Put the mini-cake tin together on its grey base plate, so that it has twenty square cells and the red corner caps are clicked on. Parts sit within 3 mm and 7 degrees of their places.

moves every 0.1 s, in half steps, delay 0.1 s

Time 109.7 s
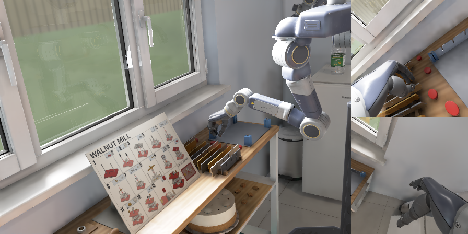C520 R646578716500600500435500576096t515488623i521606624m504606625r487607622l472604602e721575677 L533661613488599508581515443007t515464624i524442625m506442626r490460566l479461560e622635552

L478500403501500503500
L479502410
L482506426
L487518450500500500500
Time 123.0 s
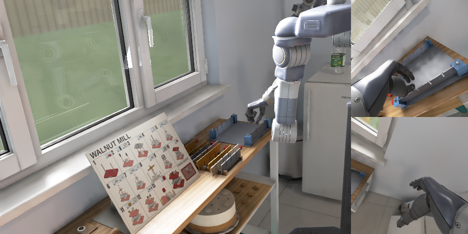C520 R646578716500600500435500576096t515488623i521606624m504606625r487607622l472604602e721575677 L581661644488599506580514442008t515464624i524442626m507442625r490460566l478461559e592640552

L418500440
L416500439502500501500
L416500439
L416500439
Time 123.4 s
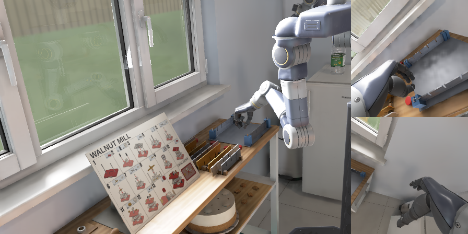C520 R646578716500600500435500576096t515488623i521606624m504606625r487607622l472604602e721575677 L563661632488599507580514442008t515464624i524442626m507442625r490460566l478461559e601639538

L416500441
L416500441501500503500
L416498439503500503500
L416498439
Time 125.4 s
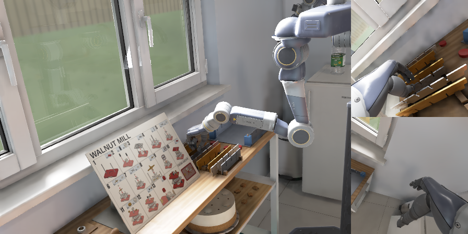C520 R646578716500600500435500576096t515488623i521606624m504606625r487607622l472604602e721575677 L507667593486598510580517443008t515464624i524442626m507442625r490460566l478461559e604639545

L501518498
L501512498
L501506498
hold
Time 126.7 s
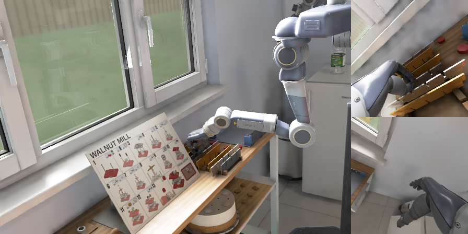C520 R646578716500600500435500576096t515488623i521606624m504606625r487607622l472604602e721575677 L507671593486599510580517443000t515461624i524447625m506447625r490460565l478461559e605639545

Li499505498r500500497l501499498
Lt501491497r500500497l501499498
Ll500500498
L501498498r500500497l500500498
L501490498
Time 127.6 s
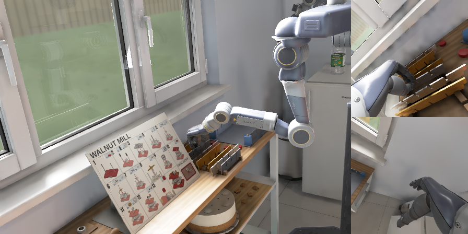C520 R646578716500600500435500576096t515488623i521606624m504606625r487607622l472604602e721575677 L507665593486598510580517443000t515461624i524447625m506447625r490459558l478459552e605639545

L504450501500502500500
L517466517501510498500
L530482538501520498500r499499499
L545494556498528499500
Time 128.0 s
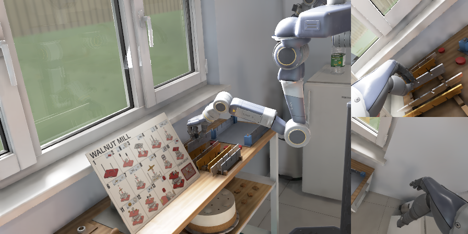C520 R646578716500600500435500576096t515488623i521606624m504606625r487607622l472604602e721575677 L510656596487599511577517439000t514461624i524447625m506447625r490459557l478458551e602640547

L554498571498534499500
L560500577499538497500
L560498577499538497500
L561498575499538497500
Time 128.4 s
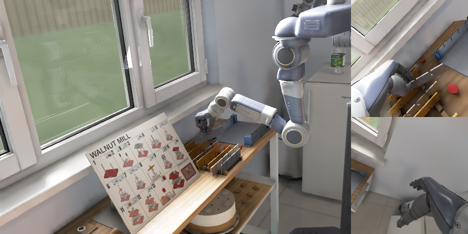C520 R646578716500600500435500576096t515488623i521606624m504606625r487607622l472604602e721575677 L522655613491599512559515420000t515461624i524447625m506447625r490458556l478458551e601640547

L561498575501538498500
L561500575500538500500
L560500577498538499500
L560498577499536497500
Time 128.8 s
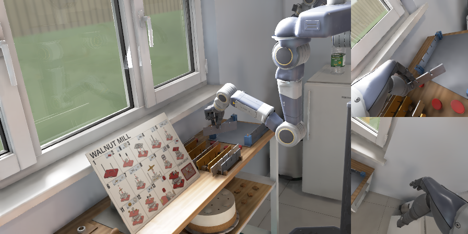C520 R646578716500600500435500576096t515488623i521606624m504606625r487607622l472604602e721575677 L536655630495599513533514407000t515461624i524447625m506447625r490458556l478458551e597640550

L560498577499536497500
L560498577499538497500
L561498575501538498500
L561498575501538498500
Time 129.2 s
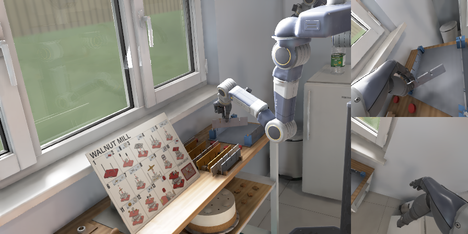C520 R646578716500600500435500576096t515488623i521606624m504606625r487607622l472604602e721575677 L550655648500599512505512401000t514461624i524447625m506447625r490458556l478458551e589639557

L560498577499538497500
L558498576498536499500
L559498575500536500500
L561498575501538498500
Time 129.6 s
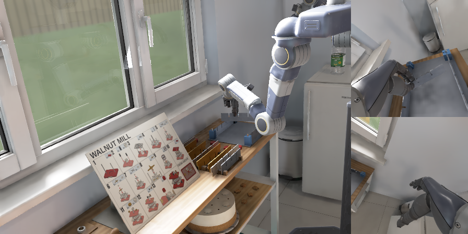C520 R646578716500600500435500576096t515488623i521606624m504606625r487607622l472604602e721575677 L563656666504599509476510403000t514461624i524447625m506447625r490458556l478458551e582636569

L560496577499538497500
L557496574499536497500
L553498568501532498500
L540504550503524499500
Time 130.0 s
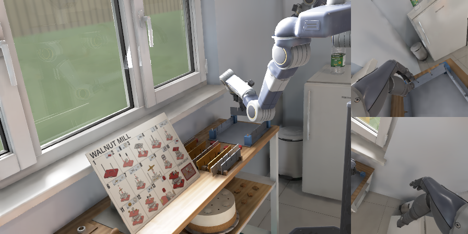C520 R646578716500600500435500576096t515488623i521606624m504606625r487607622l472604602e721575677 L576656683508600506450509414000t514461624i524447625m506447625r490458556l478458551e577628585

L524510531503514499500
L510508513501506498500
hold
L499498497502500501500
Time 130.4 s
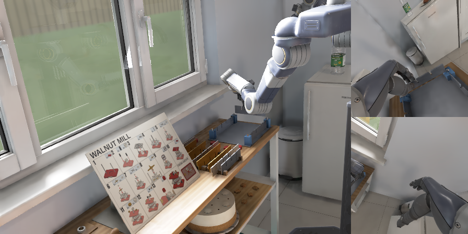C520 R646578716500600500435500576096t515488623i521606624m504606625r487607622l472604602e721575677 L581657689509599505442510419000t514461624i524447625m506447625r490458556l478458551e576622593

hold
hold
L500502494502498501500
L500504494505496504500
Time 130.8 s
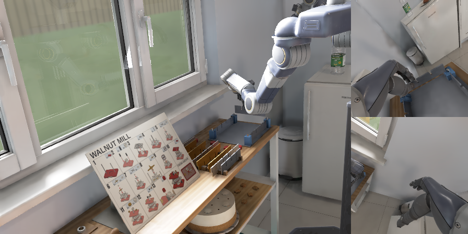C520 R646578716500600500435500576096t515488623i521606624m504606625r487607622l472604602e721575677 L581657689509599506442510419000t514461624i524447625m506447625r490458556l478458551e576622593

L498506493507496505500
L500504494507496505500
L500506494
L500506496t500490497r500499500
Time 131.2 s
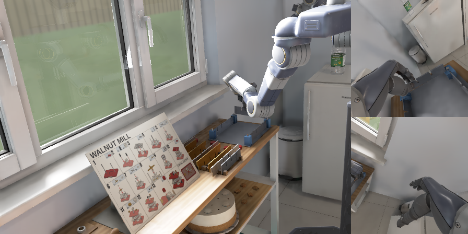C520 R646578716500600500435500576096t515488623i521606624m504606625r487607622l472604602e721575677 L581659688505599511444512418000t515461624i524447625m506447625r490458556l478458551e577625590

L501504498500498500500
L500502500500496500500
L503500499
L503500499500498500500
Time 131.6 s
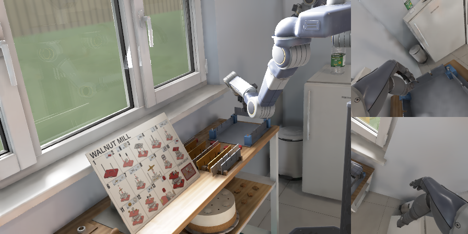C520 R646578716500600500435500576096t515488623i521606624m504606625r487607622l472604602e721575677 L581660689505599511445511417000t514461624i524448625m506446625r490457556l478458551e578625589

L501502498
L500504496
L500504494499500497500
L500502496499502497500
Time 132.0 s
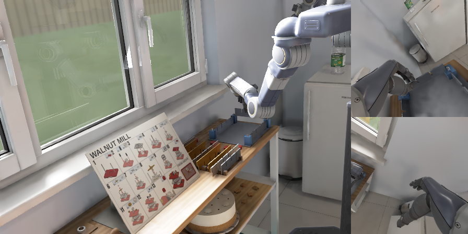C520 R646578716500600500435500576096t515488623i521606624m504606625r487607622l472604602e721575677 L581661689505599510446511417000t514461624i524448625m506446625r490457556l478458551e578626589

L501500498
L500500500501504498500
L502500501
L500500500498502499500
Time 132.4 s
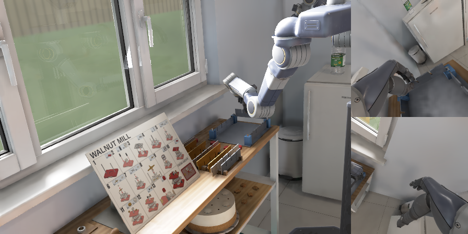C520 R646578716500600500435500576096t515488623i521606624m504606625r487607622l472604602e721575677 L582662689507599510444512418000t514461624i524448625m506446625r490457556l478458551e578625590

hold
L499498497501498498500
L498498495501498498500
hold
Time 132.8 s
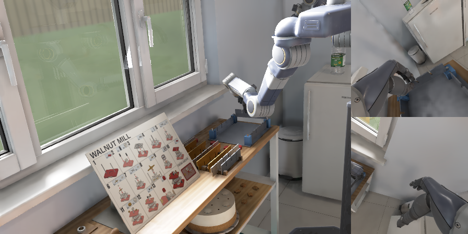C520 R646578716500600500435500576096t515488623i521606624m504606625r487607622l472604602e721575677 L582662689508599509445512417000t514461624i524448625m506446625r490457556l478458551e577625590

hold
hold
L501496498
L501492498
L501486498
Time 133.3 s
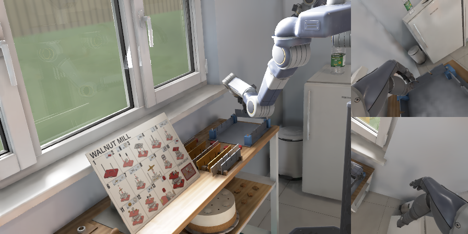C520 R646578716500600500435500576096t515488623i521606624m504606625r487607622l472604602e721575677 L581662689508599509445512417000t514461624i524448625m506446625r490457556l478458551e577625590

L499484497
L499486497
L499490497t502490496i499504499
hold
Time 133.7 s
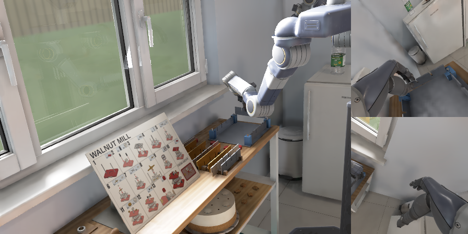C520 R646578716500600500435500576096t515488623i521606624m504606625r487607622l472604602e721575677 L581659689508599509445512417000t514461624i524448625m506446625r490457556l478458551e577624591

hold
hold
L500498496501500503500
L498500493
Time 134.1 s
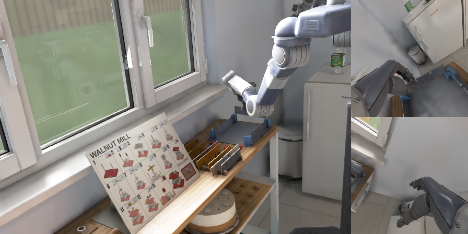C520 R646578716500600500435500576096t515488623i521606624m504606625r487607622l472604602e721575677 L581659689508599509445512417000t514461624i524447626m506446625r490457556l478458551e577624591

L500504494501498503500
L500506496
L501504498
L501502498500498500500
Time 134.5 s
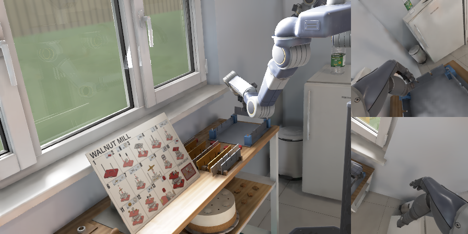C520 R646578716500600500435500576096t515488623i521606624m504606625r487607622l472604602e721575677 L581660688506599510445511417000t514461624i524447626m506446625r490457556l478458551e578625589

L503500499500496500500
L503500499
L501502496
L500504496501500498500
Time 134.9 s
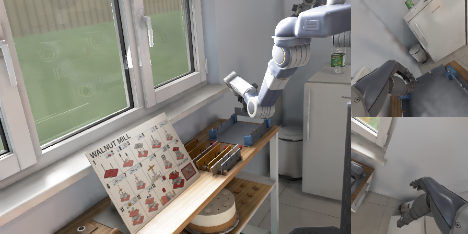C520 R646578716500600500435500576096t515488623i521606624m504606625r487607622l472604602e721575677 L581660689505599510447511416000t514461624i524447626m506446625r490457556l478458551e578625589

L500504496
L500502496499502497500
L501500498
L502500501499502497500
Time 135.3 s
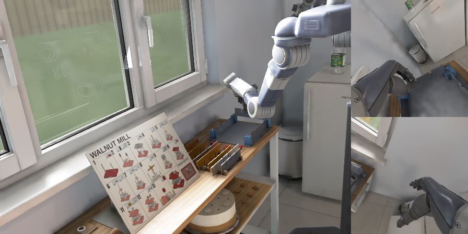C520 R646578716500600500435500576096t515488623i521606624m504606625r487607622l472604602e721575677 L582661688507599509446511416000t514461624i524447626m506447625r490457556l478458551e578626589

L502500501500504500500
L501498498500504500500
L499498497
L497500497499498497500
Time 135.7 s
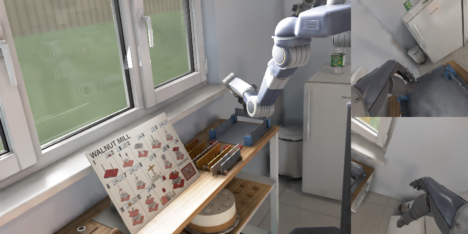C520 R646578716500600500435500576096t515488623i521606624m504606625r487607622l472604602e721575677 L582662689508599508444511418000t514461624i524447626m506447625r490457556l478458551e577625590

hold
hold
L499502497
L499508497
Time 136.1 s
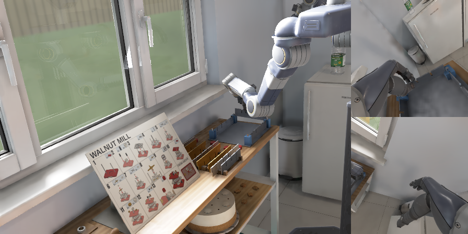C520 R646578716500600500435500576096t515488623i521606624m504606625r487607622l472604602e721575677 L582662689509599508445511417000t514461624i524447626m506446625r490457556l478458551e577625590

L499518497499500497500
L499528497
L498530499499500497500
L501528498
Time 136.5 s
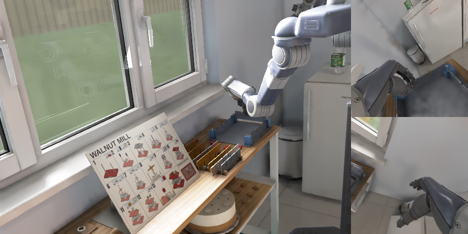C520 R646578716500600500435500576096t515488623i521606624m504606625r487607622l472604602e721575677 L581666689510599507445511417000t514461624i524447626m506446625r490457556l478458551e577624591

L501520498
L500514496
L499504497500500500500
hold
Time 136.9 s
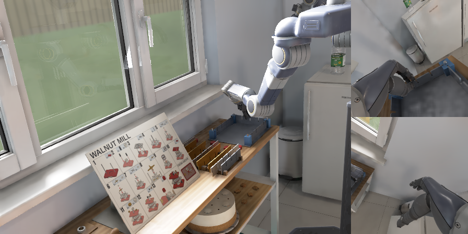C520 R646578716500600500435500576096t515488623i521606624m504606625r487607622l472604602e721575677 L581671689511599507445511417000t514461624i524447626m506446625r490457556l478458551e578624591

hold
hold
Lt500495498i499503499m500502499
Lt499500500i500501500m500501500
Lt500501500i500498500m500498500
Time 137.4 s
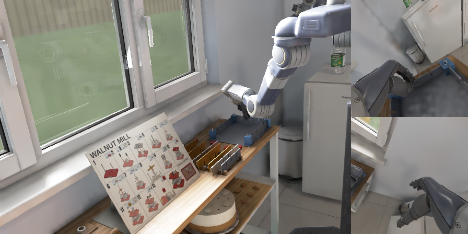C520 R646578716500600500435500576096t515488623i521606624m504606625r487607622l472604602e721575677 L581671689511599506445511417000t514461624i524447626m506446625r490457556l478458551e578624591

Lt500502500i500497500m500497500
Lt500502500i500497500m500497500
Lm500498500
Lt501500500i500497500r500501502l500501503
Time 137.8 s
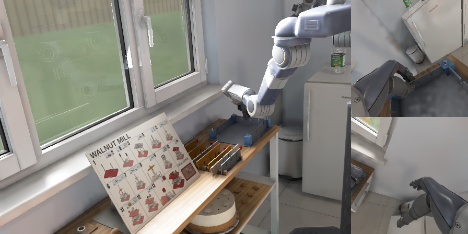C520 R646578716500600500435500576096t515488623i521606624m504606625r487607622l472604602e721575677 L581671689511599506445511417004t514463624i524445626m506444625r490457556l478458551e578624591

Lt501500500m500499500r500502506
Lr500501505l501502506
Lt500501500l500501504
Lr500500502l500500503
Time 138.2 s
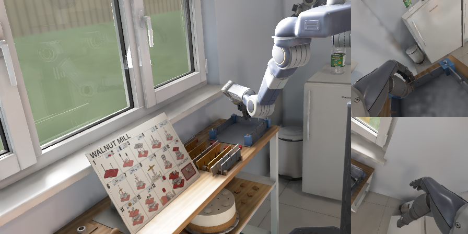C520 R646578716500600500435500576096t515488623i521606624m504606625r487607622l472604602e721575677 L581671689511599506445511417007t515464624i524442626m506442625r490459561l478460554e578624591

Lr500500502l500500502
hold
L501494496r500500502
L501482496r500500502l501500501
L498468495500498500500
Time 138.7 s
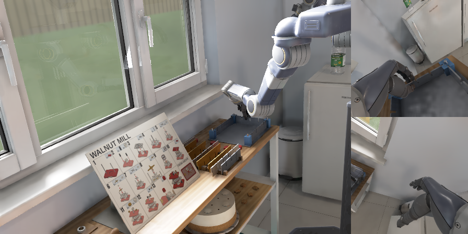C520 R646578716500600500435500576096t515488623i521606624m504606625r487607622l472604602e721575677 L581671689511599507445511417008t515465624i524442626m506442625r490459564l478460558e578624591

L495456490l501500501
L491462473500492500500r500501501
L484478448500482500500l500501501
L476492424500472500500
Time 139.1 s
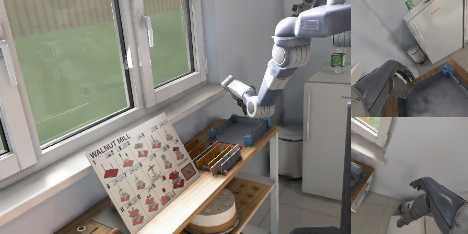C520 R646578716500600500435500576096t515488623i521606624m504606625r487607622l472604602e721575677 L580663686510599507448511415008t515465624i524442626m506442625r490459565l479460559e578626588

L469498408502466501500
L468500401501464503500
L467500399499464502500
L466500401500464500500
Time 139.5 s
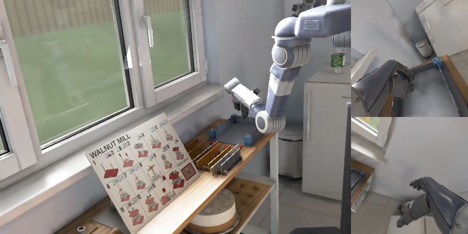C520 R646578716500600500435500576096t515488623i521606624m504606625r487607622l472604602e721575677 L574662668507599510470512405008t515465624i524442626m506442625r490460566l478461560e584636569

L466502401501464503500
L466502401501464503500
L464500400499464502500
L465500398499464502500
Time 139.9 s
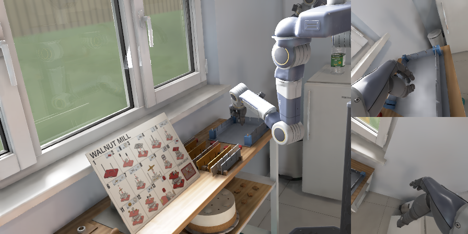C520 R646578716500600500435500576096t515488623i521606624m504606625r487607622l472604602e721575677 L566662646503599513498513401008t515465624i524442626m506442625r490460566l478461560e596640549

L466502401501464503500
L466502401501464503500
L466500401500464500500
L466500401500464500500
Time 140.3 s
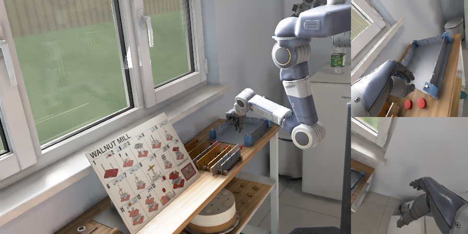C520 R646578716500600500435500576096t515488623i521606624m504606625r487607622l472604602e721575677 L559662624497599514525514404008t515465624i524442626m506442625r490460566l478461560e610637533

L466502401501464503500
L466502401501464503500
L468500401499464502500
L468500401499464502500
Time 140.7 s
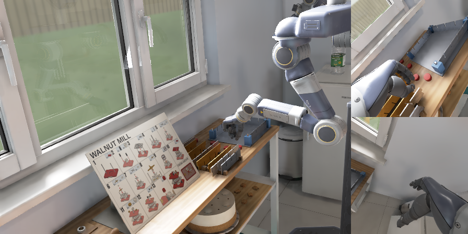C520 R646578716500600500435500576096t515488623i521606624m504606625r487607622l472604602e721575677 L551662602493599514551516415008t515465624i524442626m506442625r490460566l478461560e624630523

L466500401501464503500
L466502405501464503500
L470504411500468500500
L478510431500474500500
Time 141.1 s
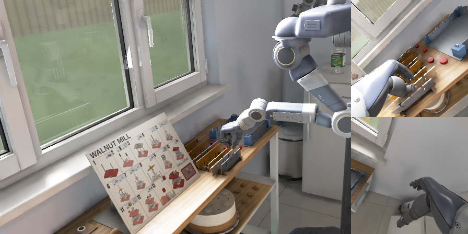C520 R646578716500600500435500576096t515488623i521606624m504606625r487607622l472604602e721575677 L543662581488599512572517433008t515465624i524442626m506442625r490460566l478461560e635622521

L484520457499484502500
L494522478499492502500
L497510490
L500502496500500500500
